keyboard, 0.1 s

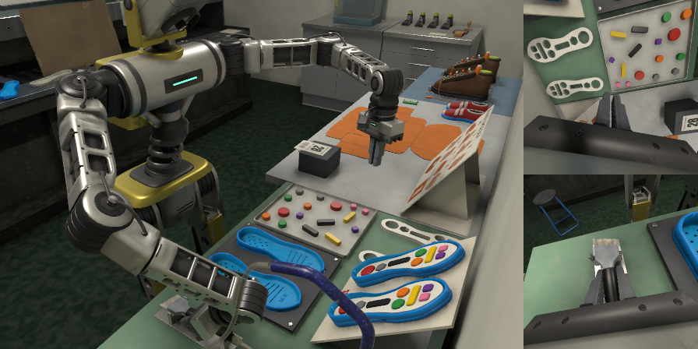R -155 690 573, -62 68 40, 55 0 84, 21. L 293 496 912, 0 100 -1, -54 1 84, 5. Base. Camera 1512, 0 51 86, 100 1 0

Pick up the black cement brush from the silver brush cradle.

R> r6 x21 L> z2
